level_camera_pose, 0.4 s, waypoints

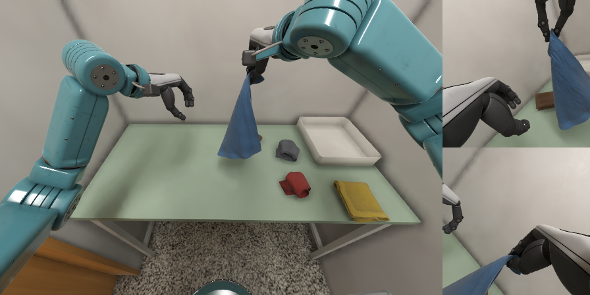R 78 159 405, -7 91 41, -16 -42 89, 0, tips 15 38 125, 22 50 125, 5 48 125. L -102 252 396, 32 94 14, -30 24 -92, 36, tips 15 -21 124, 21 -73 125, 4 -72 125. Base. Head -5 46. Camera 1365, 0 72 69, 100 0 0
R520540351493591541484458589000t500500500i500500500m500500500 L474563349532594514470524408036t500500500i500500500m500500500 B500500500 E500500

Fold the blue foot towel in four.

Rt504533484i497478488m500489494
